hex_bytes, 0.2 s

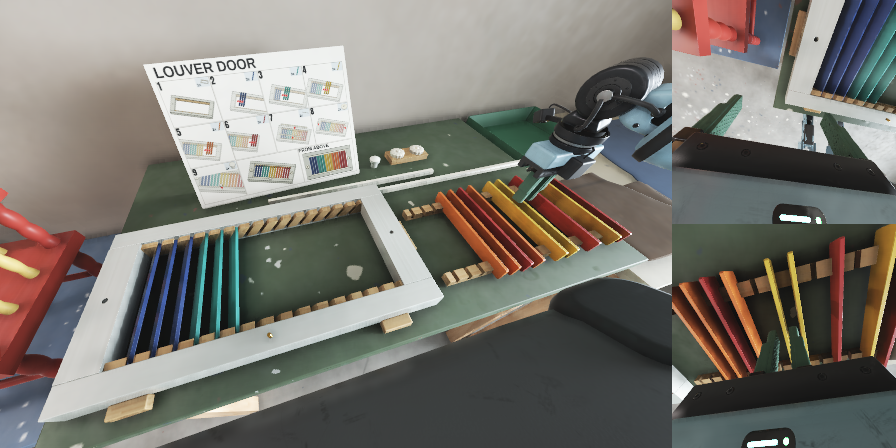R 411 337 358, 0 100 -1, 96 0 28, 16. L -396 228 29, 0 100 0, 96 0 28, 110. Base. Camera 1257, 0 77 63, 100 0 0

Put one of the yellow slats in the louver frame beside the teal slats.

80B8038B3800800800DB7800800800800800800000800800800
